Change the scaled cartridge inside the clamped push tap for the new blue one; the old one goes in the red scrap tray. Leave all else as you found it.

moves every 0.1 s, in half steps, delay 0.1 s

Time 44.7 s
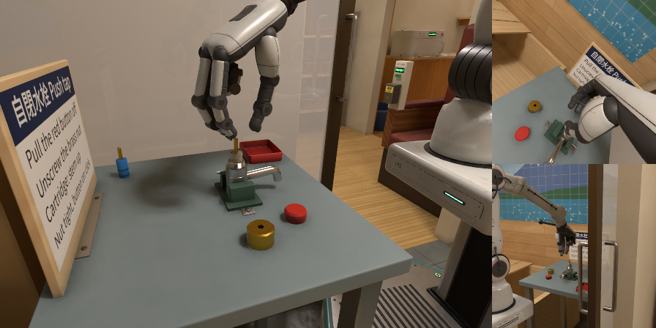C524 R497536372500600500414500449033t522541676i533595678m509595677r486558593l470555584e618433403

R493542533t500498500i500499500
R499554510t500501500i500499500
R500552502t501509498i500496499m500496498r500500498l501500499
R502546500t500502500i500498500m500497500r500500499l501500500
R502542500t500505499i500497499m500497499l501500499
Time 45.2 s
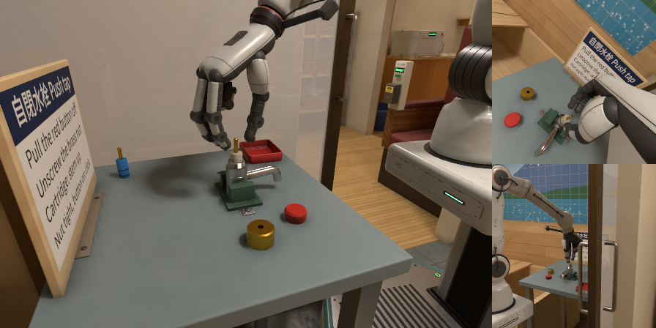C524 R495547378500600500414500449031t522542676i534594677m509594677r486557593l470555584e611434403

R502532500t501515496i499492498m500493498r500501497l500501497
Rt499500500i499500500m500499500r500500501l500500501
Rt500507498i499497499m500496499r500500499l500500499
R500502500t502515496i499494499m500493498r500500496l501501497
Ri500492498r500500496l501501496
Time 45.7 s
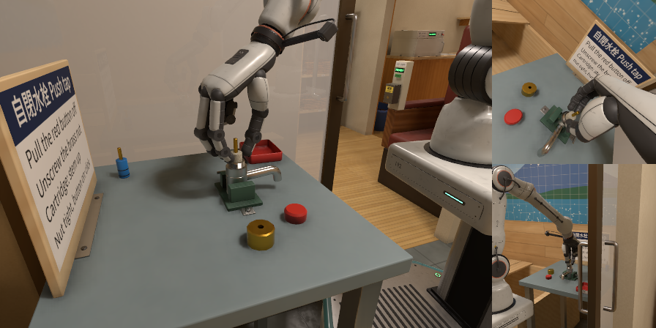C524 R496552378500600500414500449017t522550674i532587676m509588676r486557591l470556582e609434403

Rt499490503i501505502m500505502r500500503l500500503
Rt499487503i501506502r500500503l500500502
Rt499487503i501507502m500506502r500500503l500500503
Rt500498501i500501501m500502501r500500502l500499502
Rt500508500i500495500m500495500
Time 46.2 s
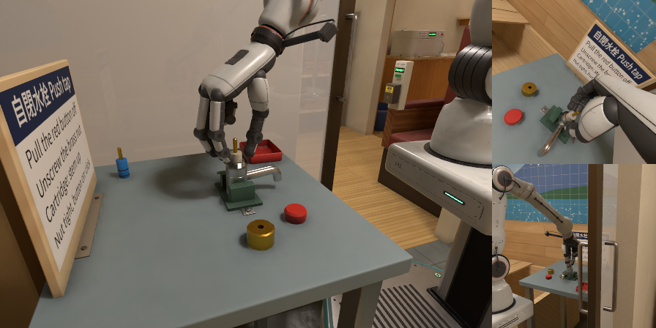C524 R496552378500600500414500449034t521538677i534593678m509593678r486557593l470556583e609434403

Ri500493500
Rt500508500i500493500m500494500l501500500
Rt500506500i500494500m500495500
Rt500505500i500493500m500499500
Rt501508497i499495498m500496498r500500499l500500499
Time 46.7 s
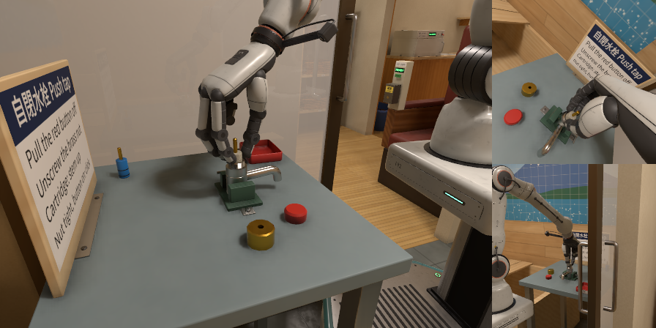C524 R496552378500600500414500449017t521548678i534585679m509587679r486557594l470555585e609434403

Rt502521492i498490495m499490495r500500496l500501497
Rt503525490i497488495m499487494l501500496
R500494502r500500496l501501496
R500482502t503523492r500500496l501501496
R498460500t503524491i498487495m500487494r500500496
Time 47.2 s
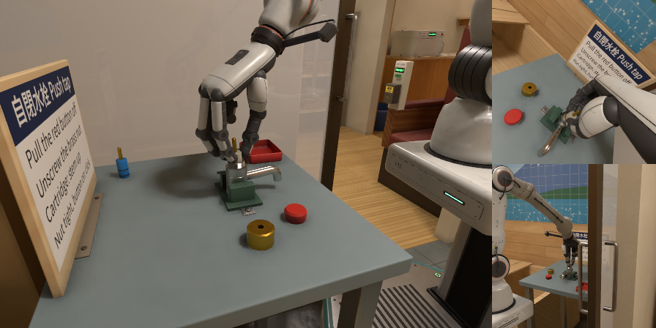C524 R496551378500600500414500449013t521551676i534584678m508587678r486557589l470556580e610434403

R498438500t503527490i497485495m500485494r500501496l500501497
R500428506t504531488i497483494m499484493r499501496l500501497
R503424516t504532487m499483493r499501496l500501497
R512452543r500501496l500501497
R520484577r500501497l500501497
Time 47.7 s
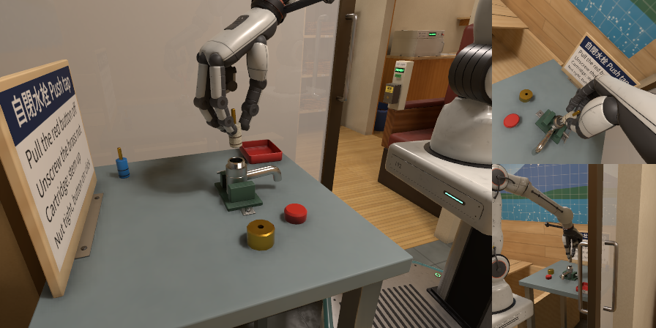C524 R496533383499600501414499449012t521551676i534583678m509586678r486558582l469558574e619433403

R526506600
R527508606r499502498l500501499
R527508608500500498500
R529510606
R529514606
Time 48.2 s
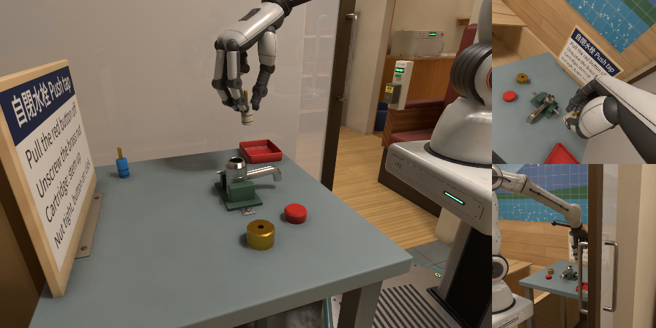C524 R503534408499600500414499449012t521551676i534583678m509586678r486560580l469560572e621433405

R526518604
R521542591
R518572569
R513584539
R507578517
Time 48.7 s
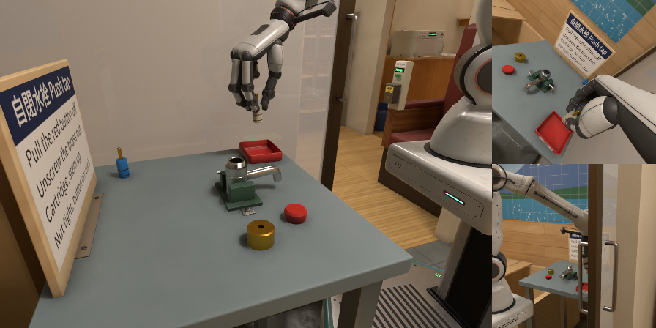C524 R508545431499600500414499449012t521551676i534583678m509586678r485560579l469560572e614434410

R502552504
R502524500
hold
Rt504528489i497485494m499485493r500501499
Rt503522493i497488496m500488495
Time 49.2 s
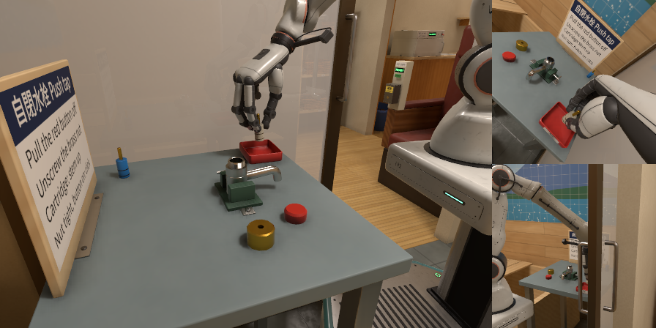C524 R509553432500600500414500449012t521551676i534583678m509586678r485560579l469560572e611435412

hold
Rt503522492
Rt503523492
hold
R500512500
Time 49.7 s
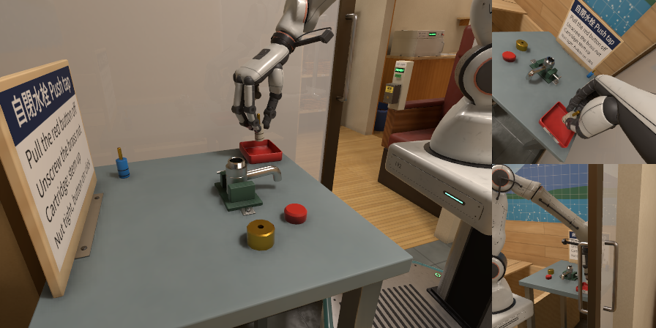C524 R509553432500600500414500449013t521550676i534583678m509586678r486561579l469560572e611435412

R498528500
R498536500
R500532500
R500528500
R500522500t503522493i498489496
